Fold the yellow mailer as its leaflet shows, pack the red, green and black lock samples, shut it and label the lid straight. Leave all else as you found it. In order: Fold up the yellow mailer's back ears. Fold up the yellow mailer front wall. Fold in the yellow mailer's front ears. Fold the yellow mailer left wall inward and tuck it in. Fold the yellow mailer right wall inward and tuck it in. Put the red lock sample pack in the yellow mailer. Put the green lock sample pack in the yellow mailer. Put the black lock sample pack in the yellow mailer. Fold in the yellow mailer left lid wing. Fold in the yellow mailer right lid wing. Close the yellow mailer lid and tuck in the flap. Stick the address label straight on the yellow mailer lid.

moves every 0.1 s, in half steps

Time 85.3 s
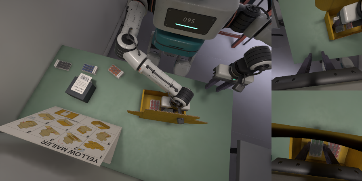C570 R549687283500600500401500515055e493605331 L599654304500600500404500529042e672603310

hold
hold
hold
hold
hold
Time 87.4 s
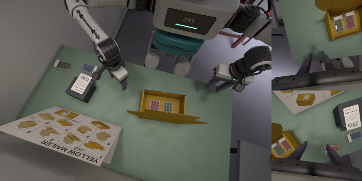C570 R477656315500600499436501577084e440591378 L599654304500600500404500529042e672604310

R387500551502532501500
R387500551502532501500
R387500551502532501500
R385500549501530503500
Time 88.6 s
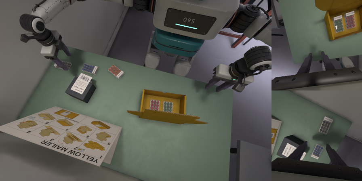C570 R401662349501600500505500600084e433605416 L599654304500600500404500529042e672604310

R393544546501532503500
R399546544501530503500
R426546531499520502500
R456542516499512502500
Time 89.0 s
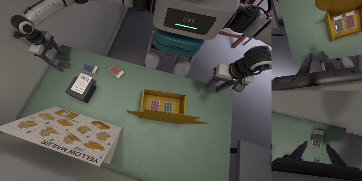C570 R383672357501600500524500597084e433606413 L599654304500600500404500529042e672604310

R479524504
hold
hold
R501500498
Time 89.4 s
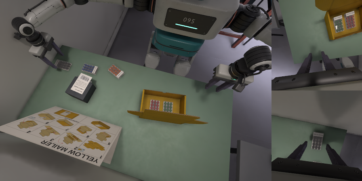C570 R381674358501600500525500597084e432606412 L599654304500600500404500529042e672604310

R500504500
R499526502
R499550502500498500500e503500497
R497554501
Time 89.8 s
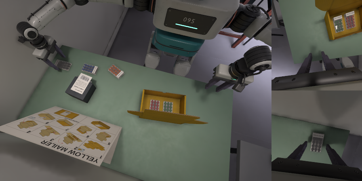C570 R381681358500600500524500597084e432607412 L599654304500600500404500529042e672603310

R498542499
R501532503
R501522503
R500512500
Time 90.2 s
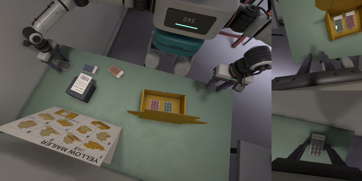C570 R381688358500600500524500597084e432608411 L599654304500600500404500529042e672603310

hold
hold
R500498500500498500468
hold
hold
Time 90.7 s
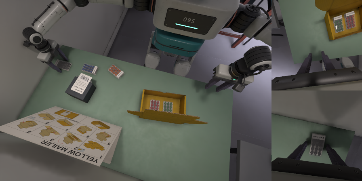C570 R381688358500600500523500597084e432608411 L599654304500600500404500529042e672603310

hold
hold
hold
hold
hold
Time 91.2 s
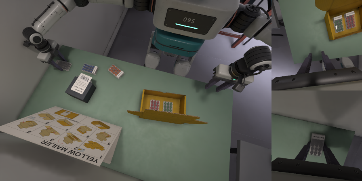C570 R381688358500600500523500597055e432608411 L599654304500600500404500529042e672603310

R500474500
R503444497
R527422488500492500500
R554412475500482500500
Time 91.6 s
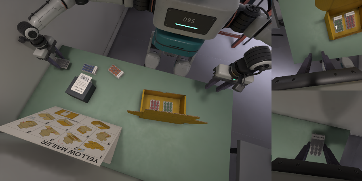C570 R383677357500600500521500598055e433606413 L599654304500600500404500529042e672603310

R576420465502474501500
R592436457503468499500
R601448452501466498500
R606456452499468497500
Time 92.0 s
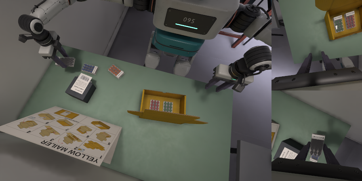C570 R402662348499600500499500600055e433605416 L599654304500600500404500529042e672603310

R609468449499468497500
R612478446501466498500e499482471
R614488447501466498500e500476465
R613494449501466498500
